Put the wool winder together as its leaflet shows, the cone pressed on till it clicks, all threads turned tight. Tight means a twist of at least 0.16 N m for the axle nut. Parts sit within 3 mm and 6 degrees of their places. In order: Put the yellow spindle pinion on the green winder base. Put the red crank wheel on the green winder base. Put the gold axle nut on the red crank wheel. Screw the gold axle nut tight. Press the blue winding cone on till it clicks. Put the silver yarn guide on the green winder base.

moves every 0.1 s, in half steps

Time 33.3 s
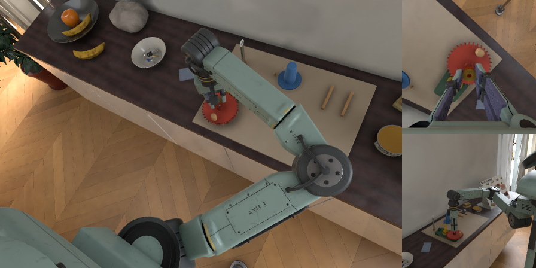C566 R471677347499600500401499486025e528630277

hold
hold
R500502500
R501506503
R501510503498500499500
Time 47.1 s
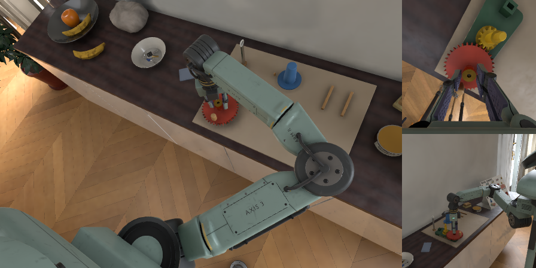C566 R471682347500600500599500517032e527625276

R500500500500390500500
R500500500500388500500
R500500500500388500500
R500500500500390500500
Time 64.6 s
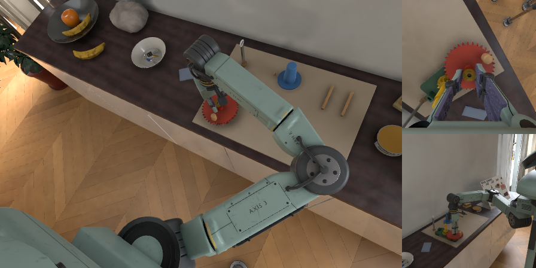C566 R471683347500600500409500459026e528636278

hold
hold
R498500499500506500500
R498500499500542500500
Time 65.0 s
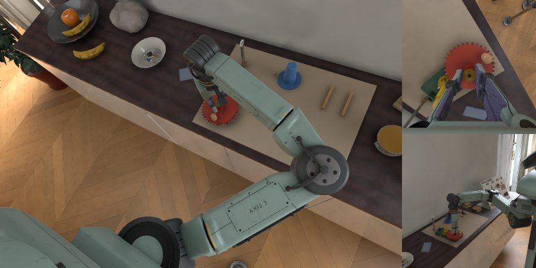C566 R471683347500600500407500463025e528636278

R498500499500582500500
R498500499500602500500
R498500499500606500500
R498500499500606500500
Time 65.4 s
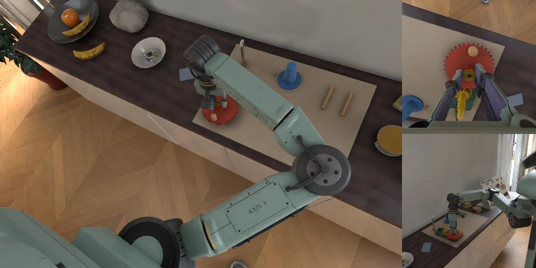C566 R472683347500600500403500524025e528633278

R498500499500608500500
R498500499500606500500
R497500501500606500500
R497500501500608500500
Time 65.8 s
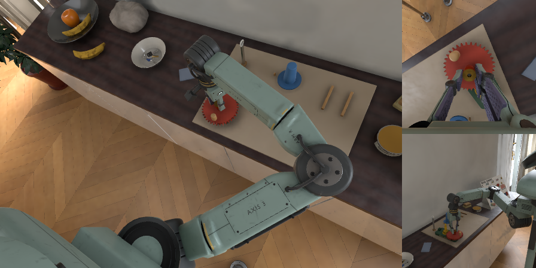C566 R472683347500600500448500585025e528629277

R497500501500608500500
R497500501500608500500
R499500502500608500500
R499500502500608500500
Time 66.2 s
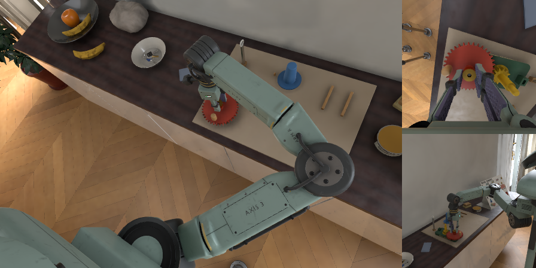C566 R471683347500600500533500594025e527625276

R499500502500606500500
R499500502500606500500e496482499
R499500502500608500500
R499500502500604500500
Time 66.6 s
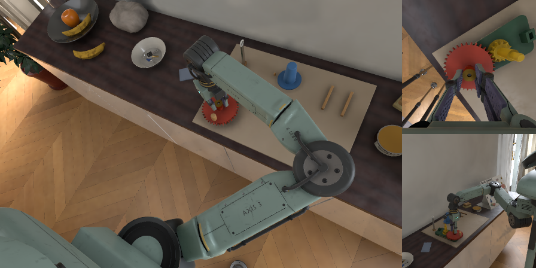C566 R471683347500600500590500544025e527620275

R501500503500602500500
R501500503500588500500
R501500503500572500500
R502500501501550498500
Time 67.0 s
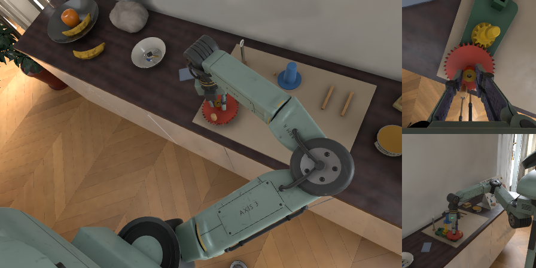C566 R471683347499600500600501492026e525616275

R500500500501532498500
R501500498500516500500
hold
hold
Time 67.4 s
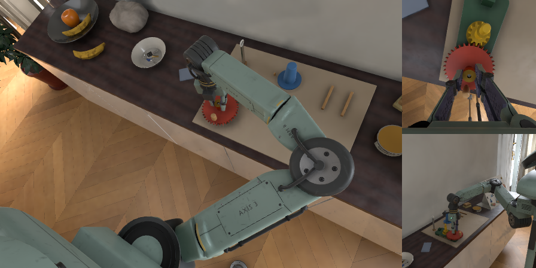C566 R471683347500600500597500478025e525614275

R501500498498518499500
R501500498498532499500
R499500497500524500500
R499500497500510500500
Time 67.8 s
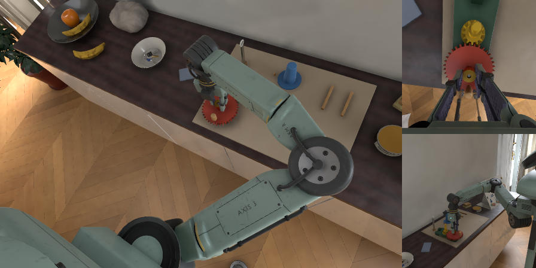C566 R471683347500600500593500464025e525613275

hold
hold
R499500497498500499513
hold
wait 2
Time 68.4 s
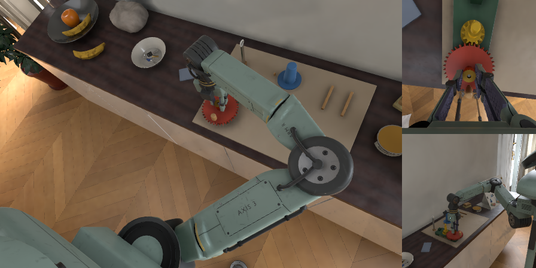C566 R471683347500600500593500463025e525613275

hold
R501500498500500500500
R500500500
hold
hold
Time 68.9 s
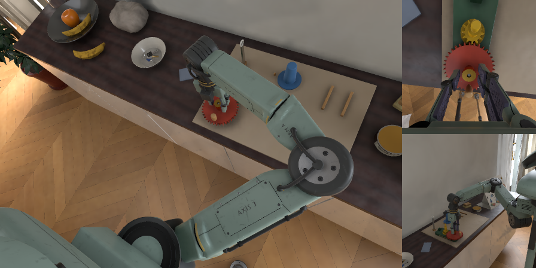C566 R471683347500600500593500463038e525613275

hold
R500482500500500500524
R504464501
R519450506507500498500e508498481
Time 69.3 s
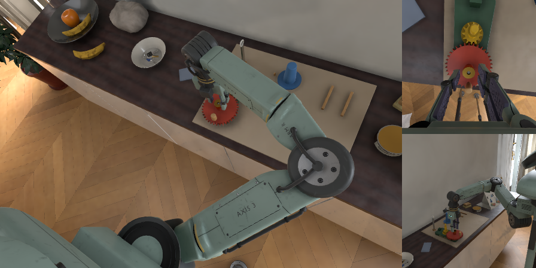C566 R472678347500600501593500463038e524611274

R538450512516500495500e520518469
R569462521528498490500e527518448
R594480529536498486500e528510429
R607488533543498484500e530516415
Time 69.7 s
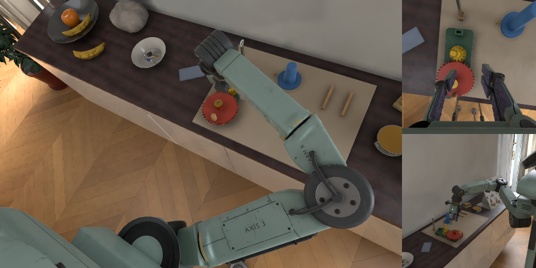C566 R485671351507598518593500464053e529614264

R607492533543498482500
R605496532543498482500
R605502532543496482500
R603506532544496480500
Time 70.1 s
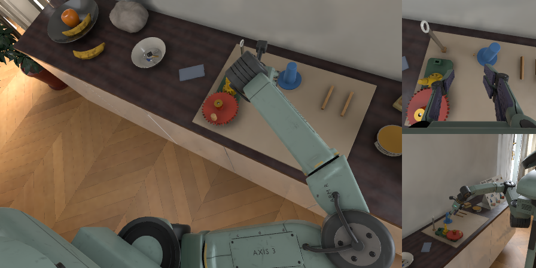C566 R508670358518586548594499466062e534620247

R603510532542496479500
R592516528537498482500
R573520527529498486500
R547526523520498489500
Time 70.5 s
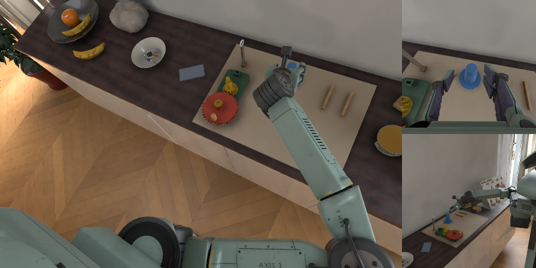C566 R528674365527567569594495467062e536632236

R522526515
R506518508
hold
hold
hold
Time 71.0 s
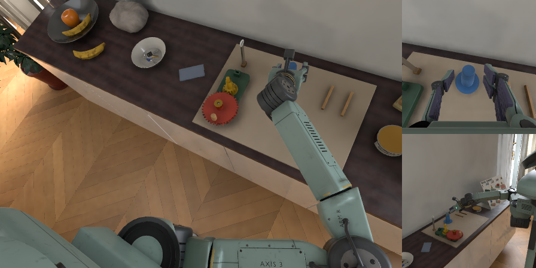C566 R530677366528565571594495467062e537636236

R502518507502500501500
R504534514
R504548520
R506550521
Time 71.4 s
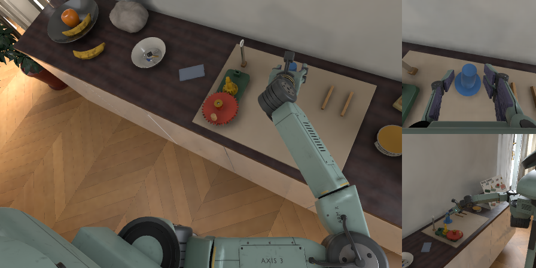C566 R531683369528564571594495467062e537640238

R505544518
R507536513e499518510
R504518508e500504508
hold
